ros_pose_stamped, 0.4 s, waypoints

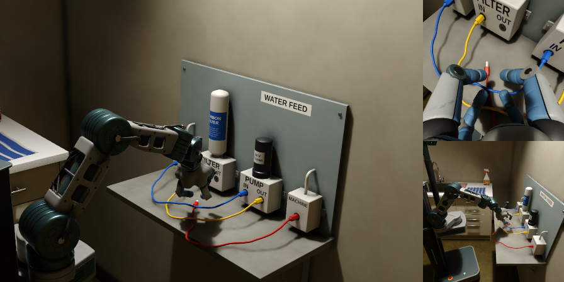R 511 -224 948, 62 17 -77, -34 -83 -45, 39, tips 0 -29 157, 29 0 157, 0 29 157, -29 0 157. Base. Camera -915 -981 1698, 84 42 -34, 46 -89 4
pose: {position: {x: 0.5112, y: -0.2244, z: 0.9476}, orientation: {x: -0.909, y: 0.240, z: -0.295, w: 0.168}}
gripper: {position: 0.0392}
thumb: {thumb_x: 0.0000, thumb_y: -0.0292, thumb_z: 0.1574}
index: {index_x: 0.0292, index_y: 0.0000, index_z: 0.1574}
middle: {middle_x: 0.0000, middle_y: 0.0290, middle_z: 0.1575}
ring: {ring_x: -0.0290, ring_y: 0.0000, ring_z: 0.1574}
base: {forward: 0.0000, left: 0.0000, turn_left: 0.000}

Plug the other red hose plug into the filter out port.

pose: {position: {x: 0.5122, y: -0.2136, z: 0.9447}, orientation: {x: -0.911, y: 0.227, z: -0.296, w: 0.175}}
gripper: {position: 0.0397}
thumb: {thumb_x: 0.0000, thumb_y: -0.0292, thumb_z: 0.1576}
index: {index_x: 0.0287, index_y: 0.0000, index_z: 0.1576}
middle: {middle_x: 0.0000, middle_y: 0.0294, middle_z: 0.1576}
ring: {ring_x: -0.0291, ring_y: 0.0000, ring_z: 0.1574}
base: {forward: -0.0001, left: 0.0000, turn_left: 0.000}
